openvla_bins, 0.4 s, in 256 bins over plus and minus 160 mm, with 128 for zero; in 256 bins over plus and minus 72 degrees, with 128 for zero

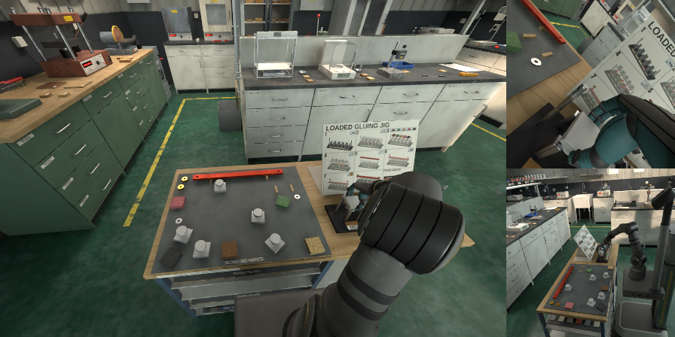R 367 121 679, 0 75 66, -9 -66 74, 45, tips 13 11 105, 18 68 106, 4 68 105. Base. Camera 631, 0 -75 -67

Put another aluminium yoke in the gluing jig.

128 130 129 128 128 128 96 128 128 128 128 128 128 128 128 128 128 128 128
